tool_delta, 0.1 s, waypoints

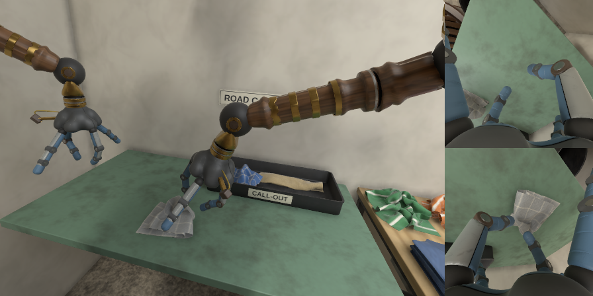R -53 387 555, -34 93 15, -83 -37 42, 32, tips 0 -26 179, 145 0 158, 0 27 179, -145 0 159. L -457 337 702, 0 100 0, -93 0 36, 55, tips 0 37 179, 146 0 157, 0 -37 179, -146 0 157. Base. Camera 485, 2 36 93, 100 -6 0

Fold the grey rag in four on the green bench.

R503506503504495514496t500502500i500500500m500498500r499500499 L500500500500500500501t500500500i499500500m500500500r500500501 B500499500
